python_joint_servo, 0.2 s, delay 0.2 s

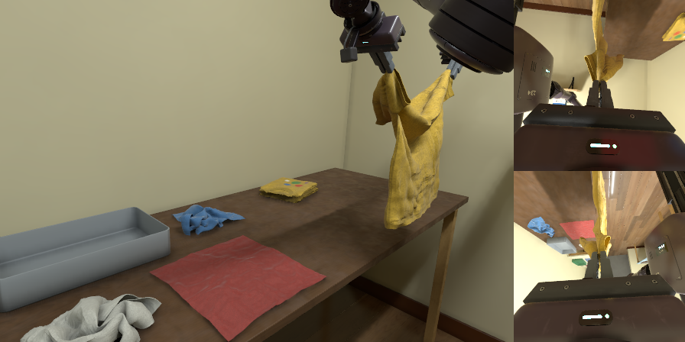R joints 138 79 -100 114 -84 57 54, 377 -222 1315, 0 70 -71, -100 1 1, 4. L joints 121 86 -87 118 -70 60 62, 375 200 1317, -1 -82 -57, 100 -1 0, 3. Torso joints 820. Base. Camera 11 935 1271, 70 -67 -25, -69 -73 2
right.servo_j([2.403, 1.387, -1.749, 1.995, -1.463, 0.993, 0.946])
right.gripper.move(0.004)
left.servo_j([2.111, 1.495, -1.518, 2.066, -1.218, 1.042, 1.087])
left.gripper.move(0.003)
torso.move(0.820)
base.move(0.000, 0.000, 0.000)

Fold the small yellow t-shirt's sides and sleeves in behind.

right.servo_j([2.379, 1.412, -1.753, 2.036, -1.450, 0.955, 0.944])
left.servo_j([2.088, 1.509, -1.528, 2.089, -1.240, 1.009, 1.047])
left.gripper.move(0.004)
